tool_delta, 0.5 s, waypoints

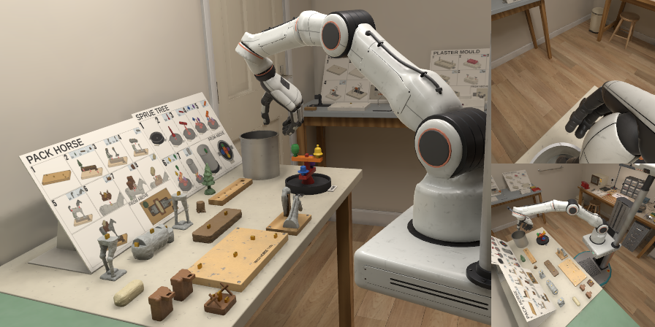R 80 343 1683, -25 86 45, 96 29 -2, 42, tips 21 33 177, 30 95 178, 6 97 178, -17 97 173, -39 106 155. Base. Camera 1341, -2 27 96, 100 8 0

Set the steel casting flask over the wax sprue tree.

R500500499501501500488t500509500i500496500m500496500r500496500l500490500 B500500500
